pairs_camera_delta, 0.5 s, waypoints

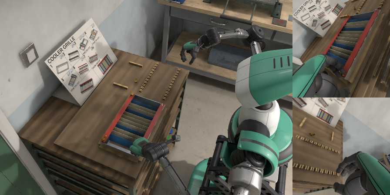R 218 -193 1352, 0 66 75, -72 -52 45, 22, tips 15 28 125, 24 65 125, 6 65 125, -10 40 66, -22 39 60. L -10 243 1094, -1 66 75, 56 63 -54, 32, tips 15 -23 125, 24 -70 126, 6 -69 125, -10 -40 66, -22 -39 59. Base. Camera 1080, 1 -66 -75

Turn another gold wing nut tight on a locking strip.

R: position x=+0 y=+0 z=+1 rotation rx=+0.0 ry=+0.0 rz=+0.0 grip=-1 thumb thumb_x=+0 thumb_y=+0 thumb_z=+0 index index_x=+0 index_y=+0 index_z=+0 middle middle_x=+0 middle_y=+0 middle_z=+0 ring ring_x=+0 ring_y=+0 ring_z=+0 little little_x=+0 little_y=-1 little_z=+0 | L: position x=-34 y=+1 z=+19 rotation rx=+0.1 ry=-7.0 rz=-8.1 grip=+1 thumb thumb_x=+0 thumb_y=+0 thumb_z=+0 index index_x=+0 index_y=+0 index_z=+0 middle middle_x=+0 middle_y=-1 middle_z=+0 ring ring_x=+0 ring_y=+0 ring_z=+0 little little_x=+0 little_y=+0 little_z=+0 | base forward=+0 left=+0 turn_left=+0.0
